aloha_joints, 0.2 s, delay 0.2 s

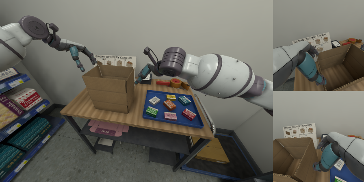R joints 105 50 -69 126 47 -73 111, 714 -48 253, 23 60 -77, 93 -36 -1, 63, tips 21 17 153, 30 99 155, 6 100 154. L joints 116 60 -71 93 98 -65 26, 798 268 313, -11 -40 -91, -97 26 0, 102, tips 21 3 153, 30 -120 155, 6 -119 154. Torso joints 430. Base. Camera 225 -4 536, 79 -4 -61, -6 -100 0
[2.025, 1.042, -1.237, 1.631, 1.710, -1.133, 0.461, 0.86, 0.021, 0.003, 0.153, 0.030, -0.120, 0.155, 0.006, -0.119, 0.154, 1.826, 0.880, -1.203, 2.204, 0.824, -1.272, 1.936, 0.53, 0.021, 0.017, 0.153, 0.030, 0.099, 0.155, 0.006, 0.100, 0.154, 0.430, 0.000, 0.000, 0.000]

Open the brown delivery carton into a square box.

[2.118, 0.942, -1.321, 1.802, 1.477, -1.194, 0.715, 1.00, 0.021, 0.012, 0.152, 0.030, -0.128, 0.154, 0.006, -0.128, 0.154, 1.830, 0.877, -1.203, 2.203, 0.829, -1.275, 1.931, 0.53, 0.021, 0.016, 0.153, 0.030, 0.100, 0.155, 0.006, 0.100, 0.154, 0.429, 0.000, 0.000, 0.000]
